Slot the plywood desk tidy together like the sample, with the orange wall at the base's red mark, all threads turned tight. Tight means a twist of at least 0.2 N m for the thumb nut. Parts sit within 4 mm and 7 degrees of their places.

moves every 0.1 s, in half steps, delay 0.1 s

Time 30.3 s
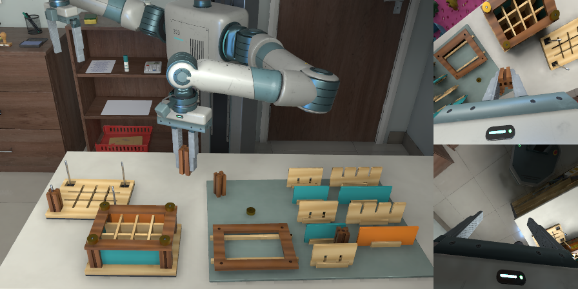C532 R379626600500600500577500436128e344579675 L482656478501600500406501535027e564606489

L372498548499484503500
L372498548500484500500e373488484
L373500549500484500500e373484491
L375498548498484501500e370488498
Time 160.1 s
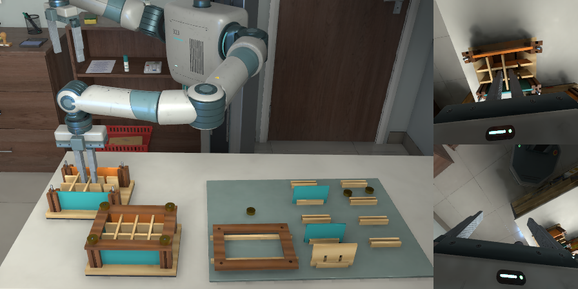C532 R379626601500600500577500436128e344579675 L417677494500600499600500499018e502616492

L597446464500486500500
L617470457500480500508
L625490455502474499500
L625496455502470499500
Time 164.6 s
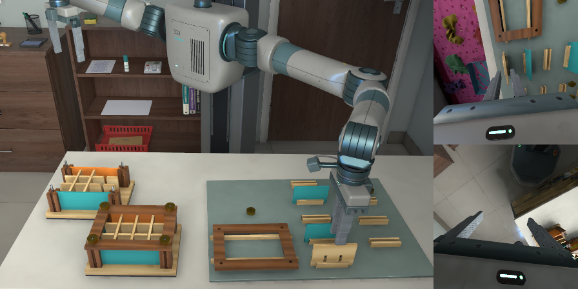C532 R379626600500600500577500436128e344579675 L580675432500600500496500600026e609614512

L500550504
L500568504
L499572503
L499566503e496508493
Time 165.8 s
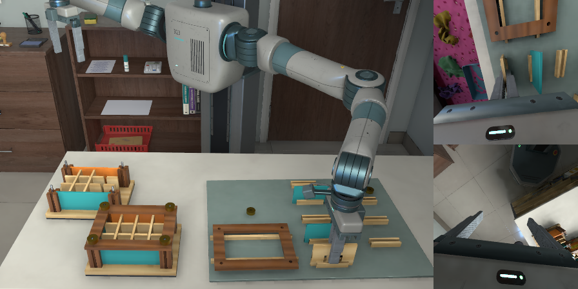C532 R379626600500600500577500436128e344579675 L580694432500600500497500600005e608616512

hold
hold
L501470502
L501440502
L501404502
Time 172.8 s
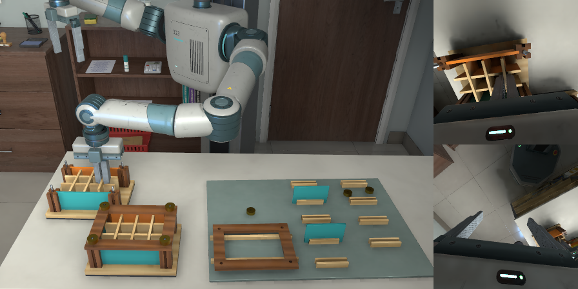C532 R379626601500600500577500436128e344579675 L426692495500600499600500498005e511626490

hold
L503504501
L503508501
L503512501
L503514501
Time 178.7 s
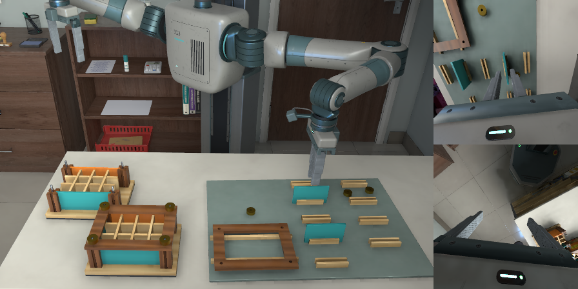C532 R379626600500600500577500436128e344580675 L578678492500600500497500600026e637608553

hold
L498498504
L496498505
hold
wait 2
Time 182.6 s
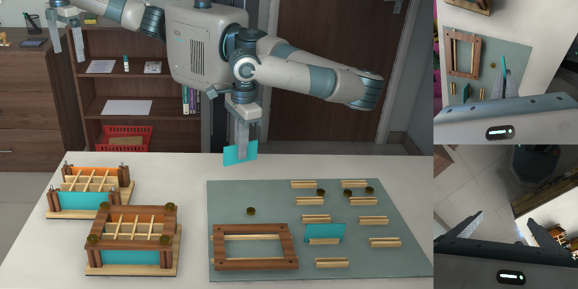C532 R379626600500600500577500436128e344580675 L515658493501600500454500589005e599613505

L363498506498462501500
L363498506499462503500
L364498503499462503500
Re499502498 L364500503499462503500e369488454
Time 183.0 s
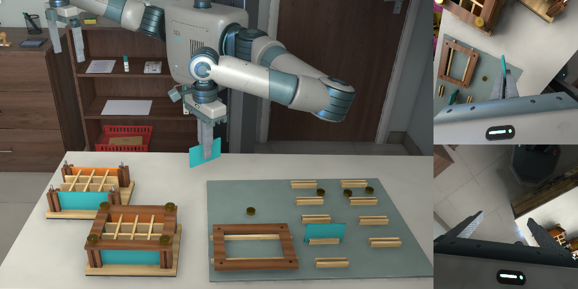C532 R379626600500600500577500436128e344580675 L494659494500600501437500577005e576614493

L364500503500462500500e369472463
L365498505498462501500
L365498505498462501500
L365500505498462501500
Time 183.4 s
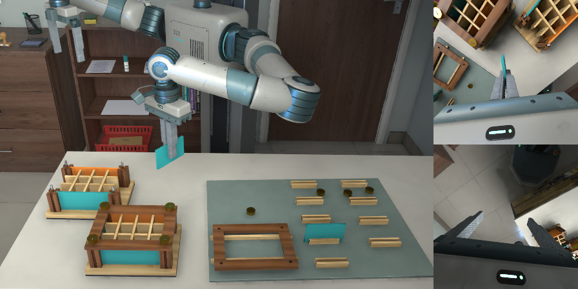C532 R379626600500600500577500436128e344580675 L470659494501600501420500560005e552610487

L366500502498462501500
L366498502498464501500
L366498502499464503500
L366498502499466503500
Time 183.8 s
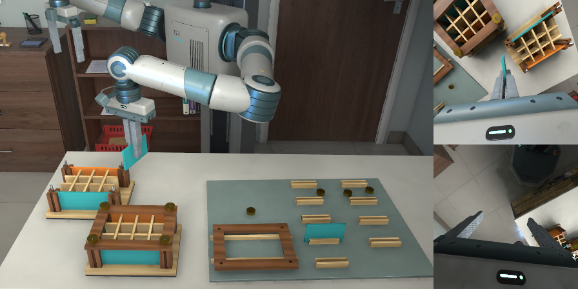C532 R379626600500600500577500436128e344580675 L445659494501600501409501540005e528609486

L366498502498466501500
L366498502498468501500
L366500502497468502500
L366500502497470502500
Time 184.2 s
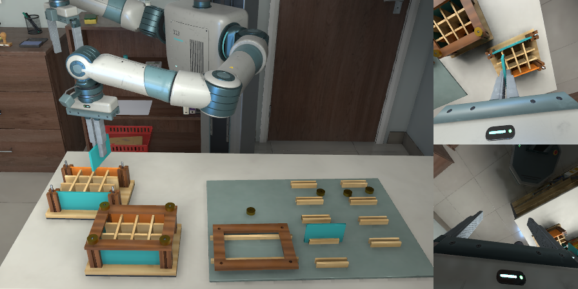C532 R379626601500600500577500436128e344579675 L418659495501600501402501518005e504608492

L370500502497472502500
L377498502499474503500
L402498501499480503500
L432498499499486503500
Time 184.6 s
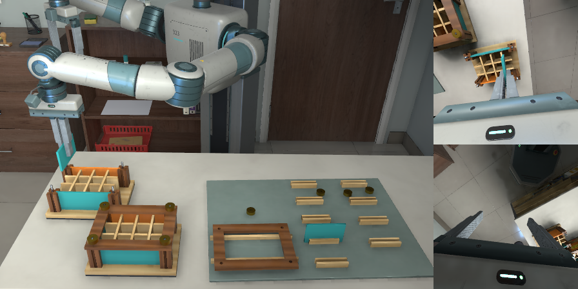C532 R378626601500600500577500436128e344579675 L397659496501600501400501503005e482606502

L466498498
hold
hold
hold
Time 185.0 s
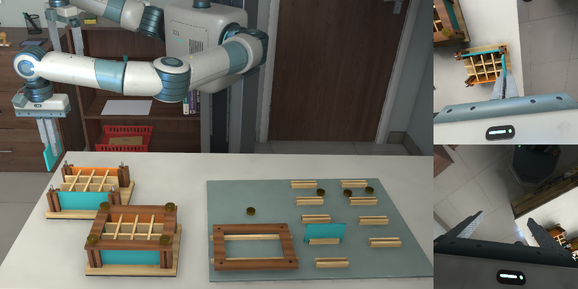C532 R379626601500600500577500436128e344579675 L394659495500600501400500502005e478605505

hold
hold
hold
L504498500
L506498499
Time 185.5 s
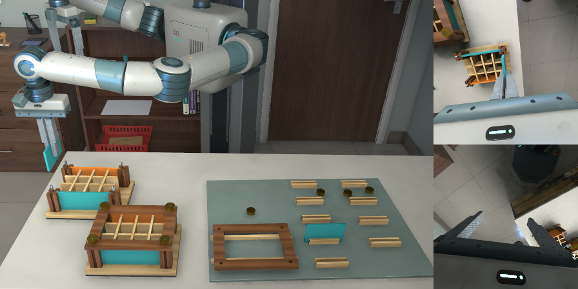C532 R379626601500600500577500436128e344579675 L394659495500600501400500502005e478605505

hold
hold
hold
L504518502
L505540504
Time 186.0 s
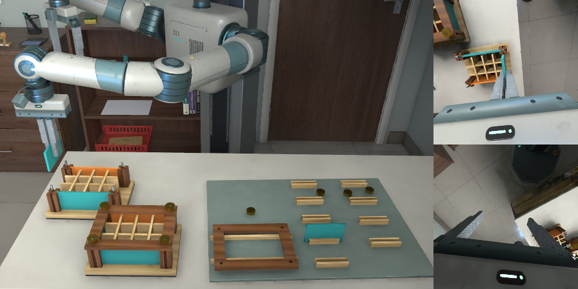C532 R379626601500600500577500436128e344579675 L394660495500600501400500502005e478606504

L505560504
L505566501
L504560500
L503546501
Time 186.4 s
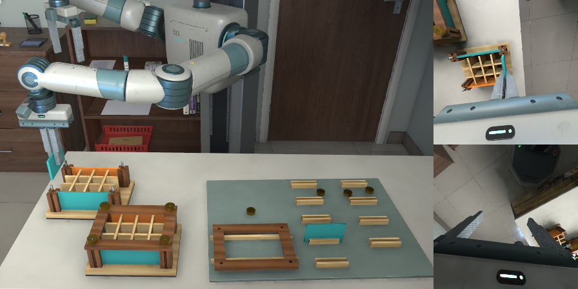C532 R379626601500600500577500436128e344579675 L394670495500600501400500502005e479612503

L503530501
L503516501
L503510501
L503508501
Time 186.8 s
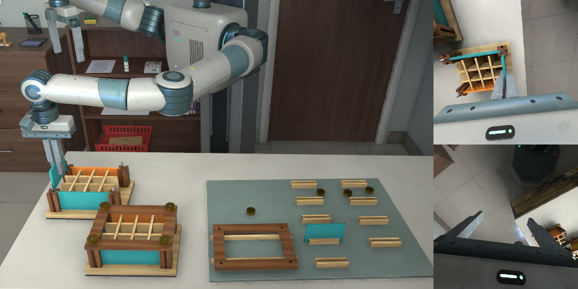C532 R379626601500600500577500436128e344579675 L394675495500600501400500502005e479615503

L503506501
hold
hold
hold
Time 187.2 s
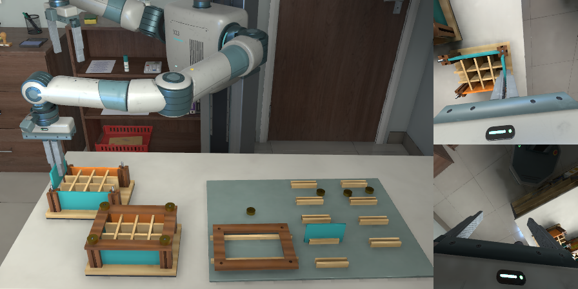C532 R379626601500600500577500436128e344580675 L394676496500600501400500502005e479615503

L503518501
L503538501
L503556501
L503562501
L503556501
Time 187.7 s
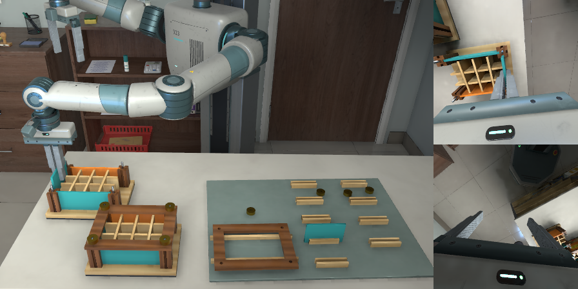C532 R379626601500600500577500436128e344580675 L394683495500600501400500502005e479620503

L503546501
L503530501
L503520501
L503510501
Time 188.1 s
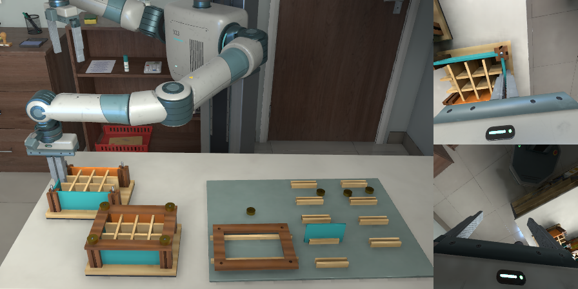C532 R379626601500600500577500436128e344580675 L394690495500600500400500502005e480623504

hold
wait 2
L503508501
L503512501
L503518501
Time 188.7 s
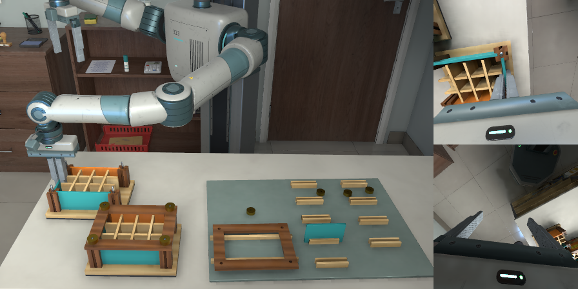C532 R379626601500600500577500436128e344580675 L394690495500600500400500502005e479623504

L503522501
L504526502500500500500
L502500499
L503500501
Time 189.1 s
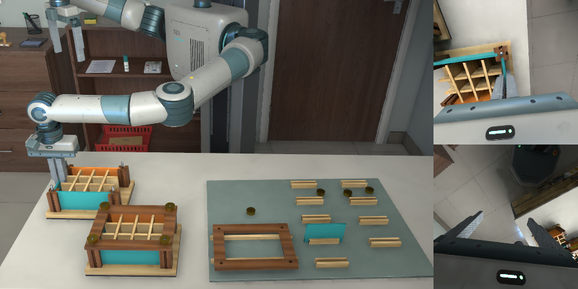C532 R379626601500600500577500436128e344580675 L394690495500600500400500502005e479623504

hold
hold
hold
hold
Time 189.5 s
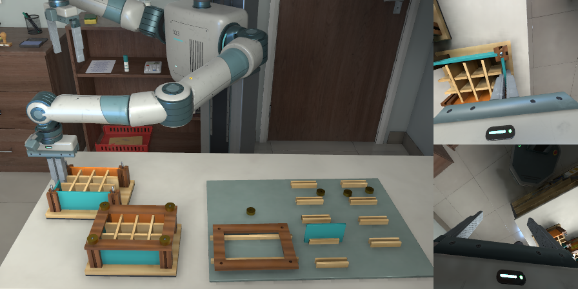C532 R379626601500600500577500436128e344580675 L394690495500600500400500502005e480623504

hold
L503504501
L504508502
L504512502
L504518502
L504522502
L503528501
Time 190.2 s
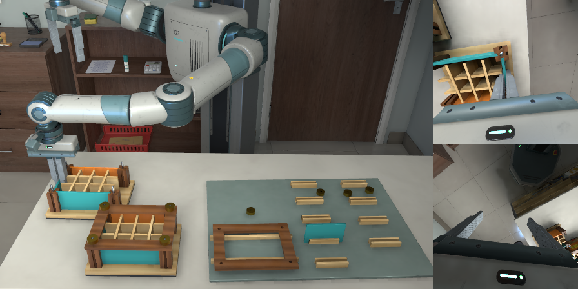C532 R379626601500600500577500436128e344579675 L394690495499600500400499502005e480623504

L503532501
L503536501
L502500499
hold
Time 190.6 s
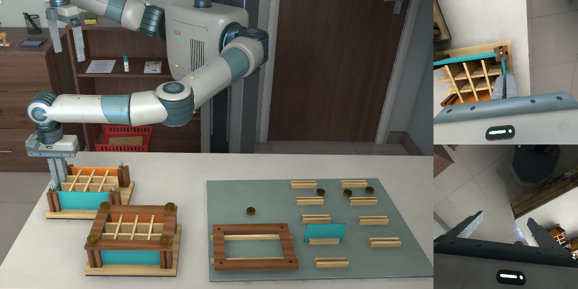C532 R379626601500600500577500436128e344580675 L394690495499600500400499502005e479623504

L503500501
hold
hold
hold
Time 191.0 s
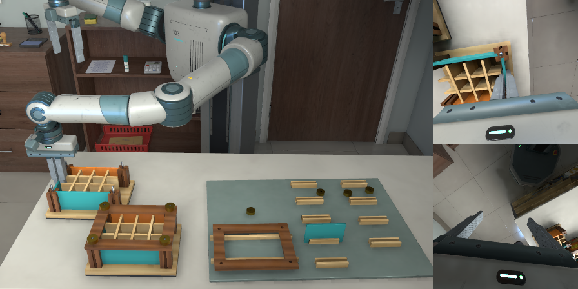C532 R379626601500600500577500436128e344580675 L394690495500600500400500502005e479623504

L504502502
L504506502
L504512502
L504516502
L504522502
L504526502
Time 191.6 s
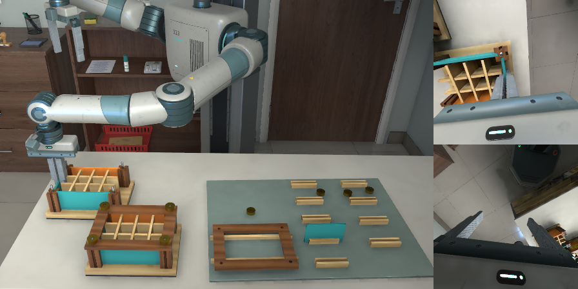C532 R379626601500600500577500436128e344579675 L394690495499600500400499501005e480623504

L504532502
L504536502
L504542502
L505546501
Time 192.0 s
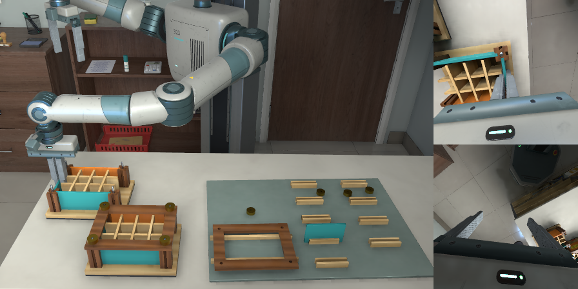C532 R379626601500600500577500436128e344580675 L394690495499600500400499502005e479623504

L505552501
L501502497500500500500
L502502499
hold
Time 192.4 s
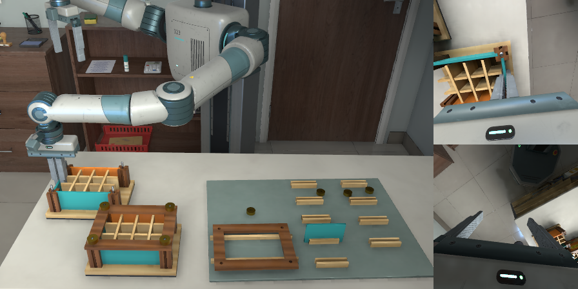C532 R379626601500600500577500436128e344580675 L394691495500600500400500502005e479623504

hold
L503502501
hold
L503498501
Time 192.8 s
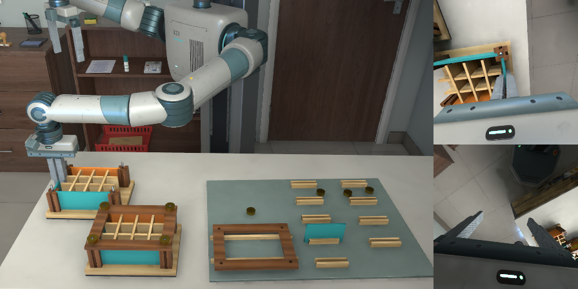C532 R379626601500600500577500436128e344580675 L394691495499600500400499501005e480623504

hold
hold
hold
L503498501500500500513
hold
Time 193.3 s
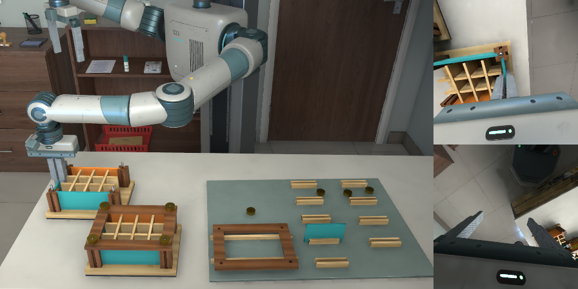C532 R379626601500600500577500436128e344579675 L394690495499600500400499502018e480623503

hold
hold
hold
L503480501
L505458501
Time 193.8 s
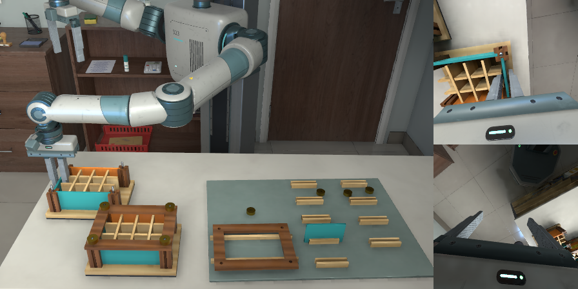C532 R379626601500600500577500436128e344579675 L394690495500600500400500502018e480623504

L507424500
L512398500
L540402492500504500500
L579432484502508499500
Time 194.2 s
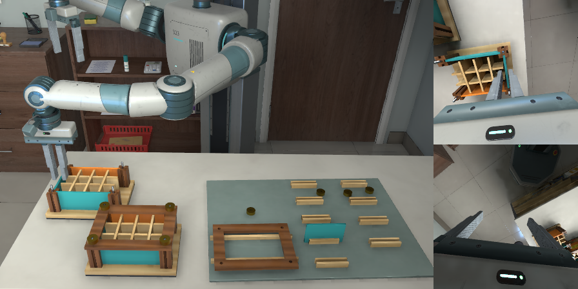C532 R379626601500600500577500436128e344579675 L396675495499600500400499502018e482614502

L614468475502514499500
L628486471502518499508
L630496472500524500500
L630498472500528500500
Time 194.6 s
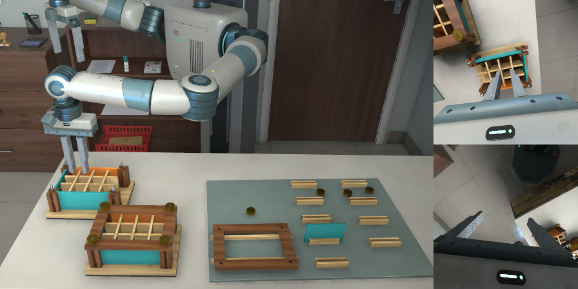C532 R379626600500600500577500436128e344579675 L419671490499600500401499515026e502613492

L630500472502530499500
L632500471502530499500
L632500471501532497500
L630500472501532497500
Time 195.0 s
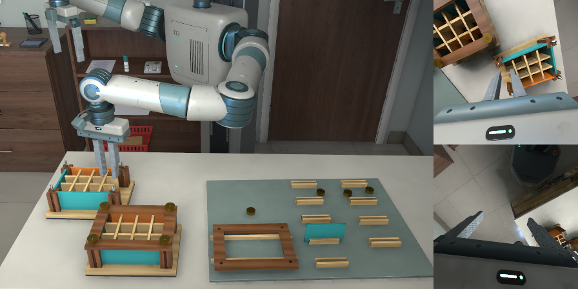C532 R379626601500600500577500436128e344580675 L439671485499600500405499531026e525615487

L629500473502534499500
L629500473502534499500
L630498472502534499500
L630498472499536498500
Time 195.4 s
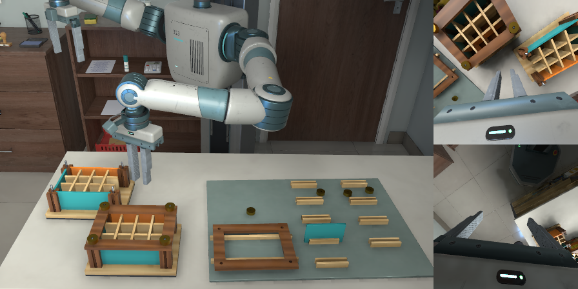C532 R379626600500600500577500436128e344580675 L465671479499600500415499552026e547615486

L629498473499536498500
L629498473501536497500
L628498471502534499500
L628498471502534499500
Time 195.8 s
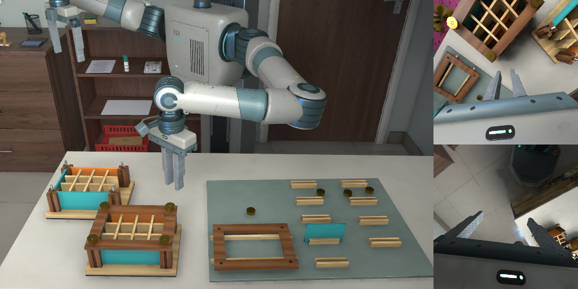C532 R379626600500600500577500436128e344580675 L485671474500600500427500568026e568616490

L629498473500534500500
L629498473499536498500
L629498473499534498500
L628498471499534498500
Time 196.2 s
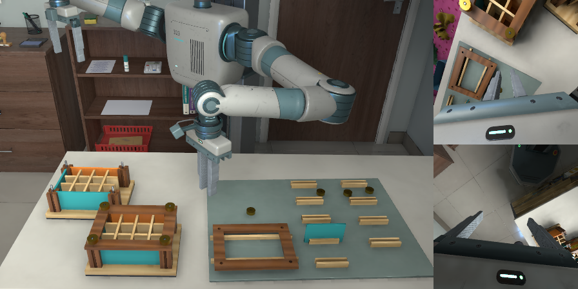C532 R379626600500600500577500436128e344580675 L511671468500600500445500583026e587615498

L628498471500532500500
L629498473500532500500
L627500474502530499500
L627502474501528497500
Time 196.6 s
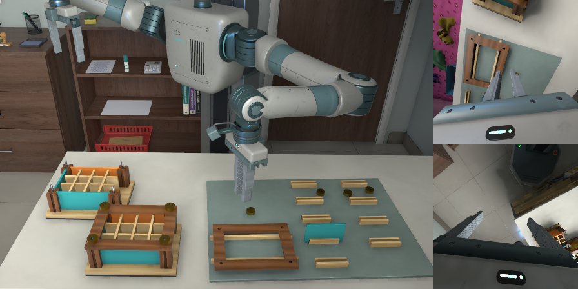C532 R379626600500600500577500436128e344580675 L533671463500600501462499593026e603614508

L626506472499526498500
L626508472499524498500
L627512474499526498500
L627516474499528498500
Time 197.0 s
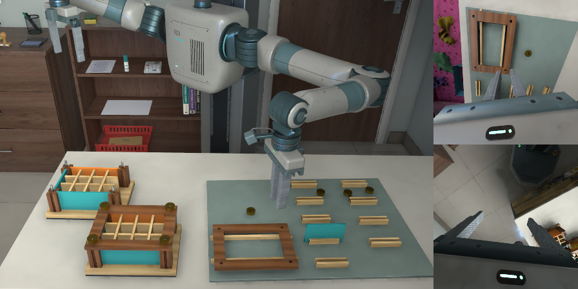C532 R379626600500600500577500436128e344580675 L556673458500600500477500597026e614613517

L624518473500530500500
L621522475500530500500
R499500503 L600518479499524498500e527498528
L573514486497516499500e519502519
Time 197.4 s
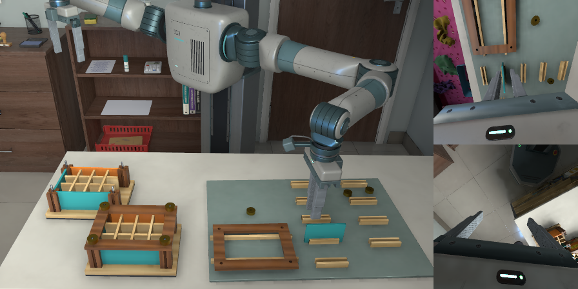C532 R379626600500600500577500436128e344580675 L576677453500600501493499600026e621611525

L542508493497510499500e510504508
hold
hold
hold
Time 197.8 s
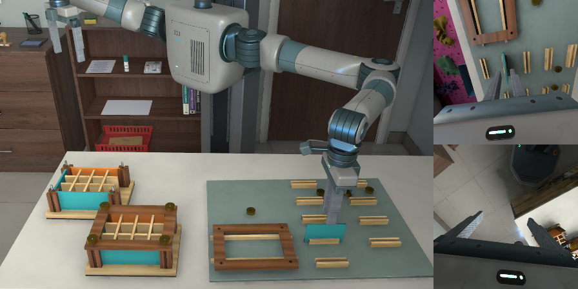C532 R379626600500600500577500436128e344580675 L580678452500600500497500600026e622612526

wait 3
L497496502
L495496503
hold
hold
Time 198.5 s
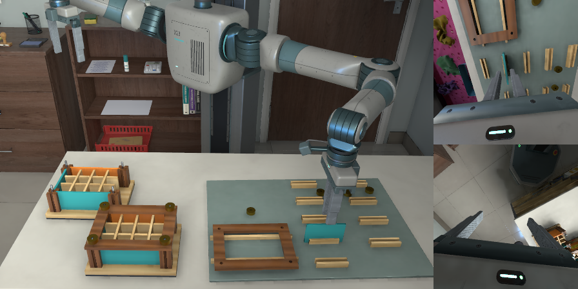C532 R379626600500600500577500436128e344580675 L579678452500600500496500600026e622612526

hold
L499516503
L499538503502498499500
L499556503
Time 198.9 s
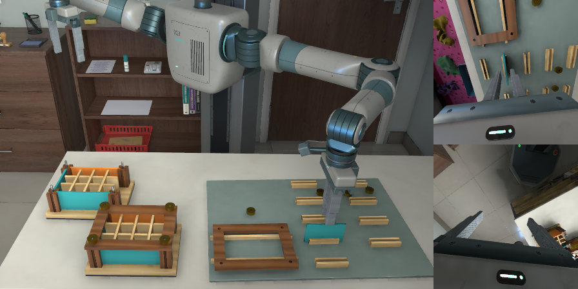C532 R379626600500600500577500436128e344580675 L579681452500600500496500600026e622612526

L499562503
L502560503
L501550502
L501530502
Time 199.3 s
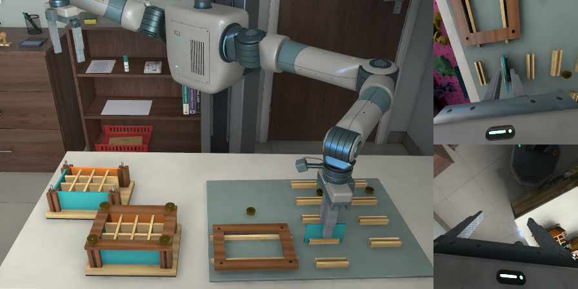C532 R379626600500600500577500436128e344580675 L579693452501600501496499600026e621613525

L499512503
hold
L499498503498500501474
hold
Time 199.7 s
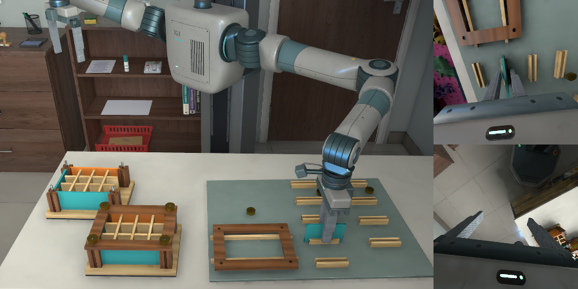C532 R379626600500600500577500436128e344580675 L579694452501600500496500600011e621613525

hold
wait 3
L499472503
L499444503
L499408503
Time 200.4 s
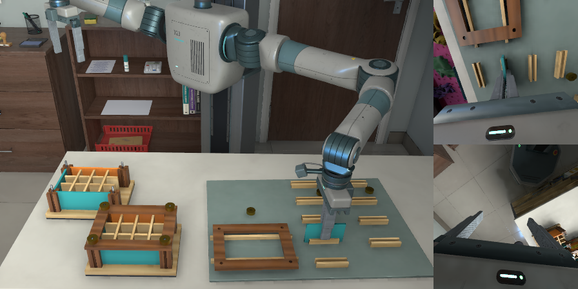C532 R379626600500600500577500436128e344580675 L579690452500600500496500600005e622612526

L499386503
L499372503
L495372503
L473388509
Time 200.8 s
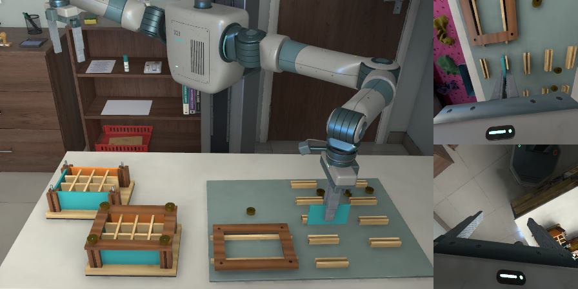C532 R379626600500600500577500436128e344580675 L579672452500600500496500600005e622611526

L444414520502496499500
L412448528502488499500
L388476535502478499500
L379494539500470500500
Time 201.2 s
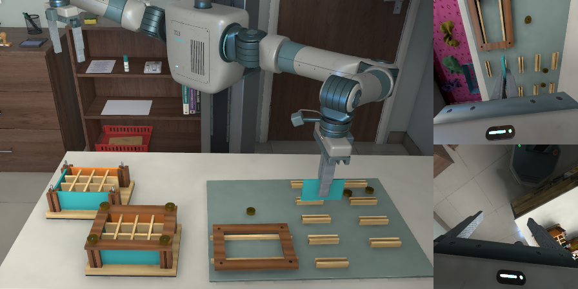C532 R379626600500600500577500436128e344580675 L566658456501600500489500599005e617611520

L375498541501466502500
Re499502498 L374500539501464502500e450500453
L374500539501462502500
L374498539498460501500
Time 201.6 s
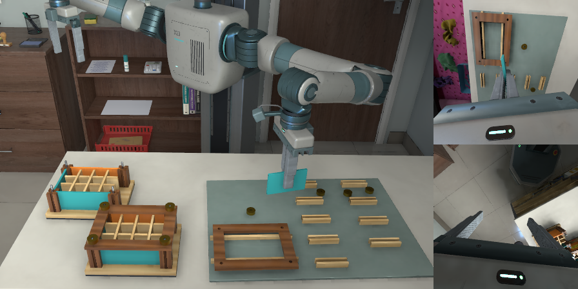C532 R379626600500600500577500436128e344580674 L547659462501600501471499596005e609612512

L372498540500458500500
L375498541501456502500
L377498540501456502500
L379498539499456503500
